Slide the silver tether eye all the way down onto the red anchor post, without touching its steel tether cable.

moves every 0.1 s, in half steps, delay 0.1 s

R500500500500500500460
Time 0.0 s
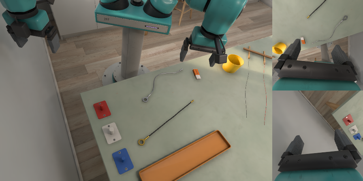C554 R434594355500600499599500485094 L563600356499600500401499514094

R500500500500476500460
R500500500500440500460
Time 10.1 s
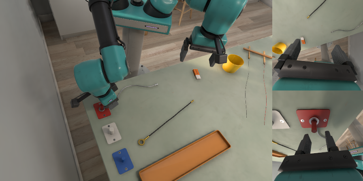C554 R489636335524596517441500581047 L563600356499600500401499514094

R473412486
R465420482
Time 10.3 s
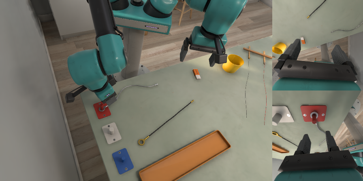C554 R488629334524596517441500581047 L563600356499600500401499514094

R459434481
R467456486
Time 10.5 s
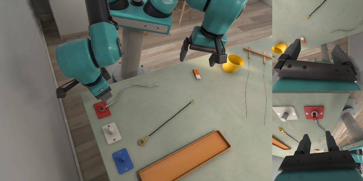C554 R483620332524596517441500581047 L563600356499600500401499514094

R486482493
hold
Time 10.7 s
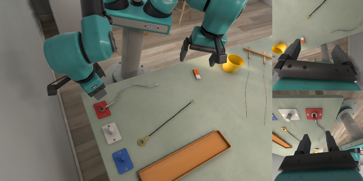C554 R480616331524596517441500581047 L563600356499600500401499514094

hold
hold
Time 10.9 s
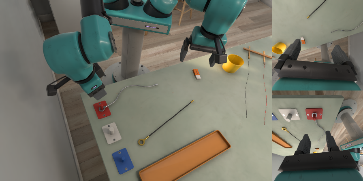C554 R480616331524596517441500581047 L563600356499600500401499514094

hold
hold
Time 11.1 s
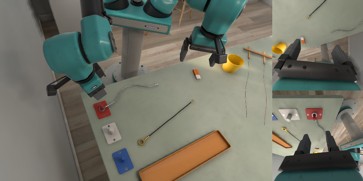C554 R480616331524596517441500581047 L563600356499600500401499514094

hold
hold
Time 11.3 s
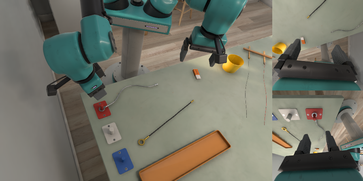C554 R480616331524596517441500581047 L563600356499600500401499514094

hold
hold
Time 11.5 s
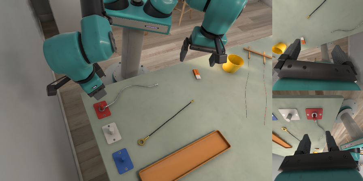C554 R480616331524596517441500581047 L563600356499600500401499514094

done
